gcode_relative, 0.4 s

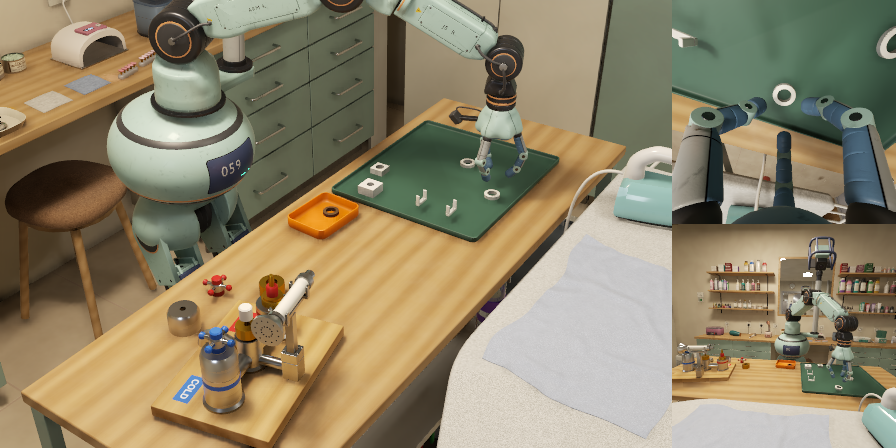R 615 253 70, 0 0 -100, 13 99 0, 43, tips 0 -30 147, 25 15 146, -25 15 146. Base. Camera 1329 -1264 996, -51 67 -54, 81 59 -2

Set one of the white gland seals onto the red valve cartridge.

G91 G1 X0.4 Y0.8 Z-7.6
